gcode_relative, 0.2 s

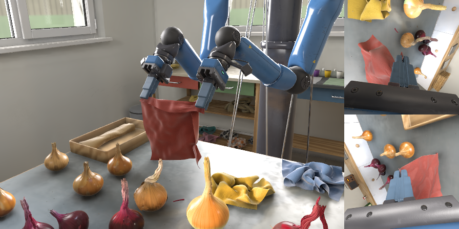R 580 -193 216, 66 0 -75, -75 0 -66, 2. L 579 14 217, 66 0 -75, 75 1 66, 2. Base. Camera 1262 435 452, -75 -58 -31, -60 80 -3

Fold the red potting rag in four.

T1 G91 G1 X-20.7 Y1.0 Z-17.5 A0.3 B2.7 C0.0 S3.0
T2 G91 G1 X-20.4 Y0.0 Z-17.3 A0.3 B2.8 C0.1 S3.1
